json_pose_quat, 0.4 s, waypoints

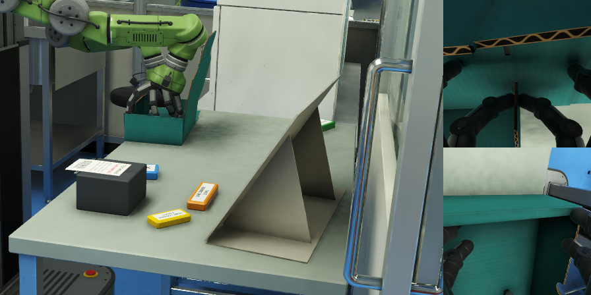R 400 -96 863, -35 -11 -93, -92 -16 36, 102, tips 18 -57 147, 18 61 146, -18 58 146, -18 -58 147. L 395 118 822, 34 -1 -94, 3 100 0, 104, tips 18 58 146, 18 -63 144, -18 -7 142, -18 8 143. Base. Camera 932 -1877 1342, -18 94 -29, 98 20 6
{"right": {"position": [0.400, -0.096, 0.863], "rotation": [0.154, 0.755, -0.629, -0.101], "gripper": 0.102, "thumb": [0.018, -0.057, 0.147], "index": [0.018, 0.061, 0.146], "middle": [-0.018, 0.058, 0.146], "ring": [-0.018, -0.058, 0.147]}, "left": {"position": [0.395, 0.118, 0.822], "rotation": [0.174, 0.013, 0.985, -0.002], "gripper": 0.104, "thumb": [0.018, 0.058, 0.146], "index": [0.018, -0.063, 0.144], "middle": [-0.018, -0.007, 0.142], "ring": [-0.018, 0.008, 0.143]}, "base": [0.000, 0.000, 0.000]}

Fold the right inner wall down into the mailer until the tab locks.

{"right": {"position": [0.398, -0.098, 0.841], "rotation": [0.155, 0.754, -0.630, -0.102], "gripper": 0.096, "thumb": [0.019, -0.056, 0.147], "index": [0.018, 0.055, 0.147], "middle": [-0.018, 0.057, 0.147], "ring": [-0.018, -0.057, 0.147]}, "left": {"position": [0.389, 0.120, 0.802], "rotation": [0.165, 0.019, 0.986, -0.001], "gripper": 0.103, "thumb": [0.018, 0.057, 0.146], "index": [0.018, -0.062, 0.145], "middle": [-0.018, -0.001, 0.140], "ring": [-0.018, 0.002, 0.140]}}
